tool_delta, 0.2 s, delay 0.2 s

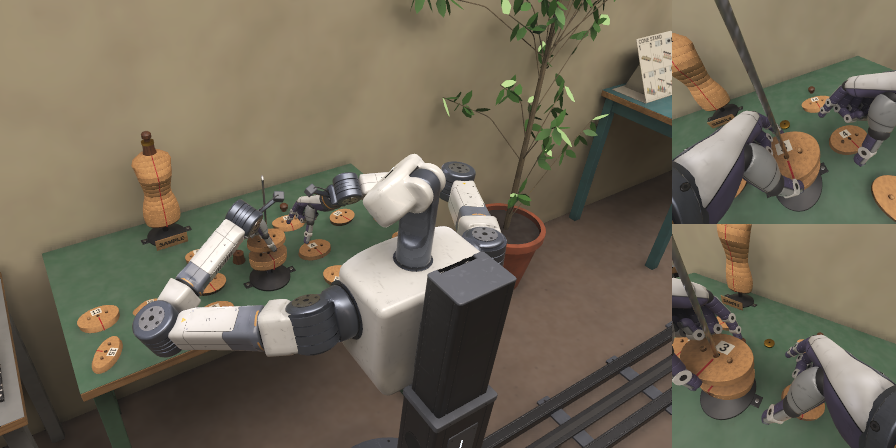R -99 980 1314, -37 91 -20, -53 -3 85, 62, tips 15 -6 125, 15 99 126, 6 43 74, -10 40 66, -22 39 59. L -184 965 1252, 35 91 22, 50 2 -87, 52, tips 15 -2 125, 15 -92 125, 6 -45 63, -10 -43 56, -22 -41 51. Base. Camera 1889, 1 59 81, 100 -1 0

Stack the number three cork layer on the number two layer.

R500500500500500500499t500500500i500500500m500500500r500500500l500500500 L486501531500500500485t500485500i501514501m500500500r500500500l501501500 B500500500
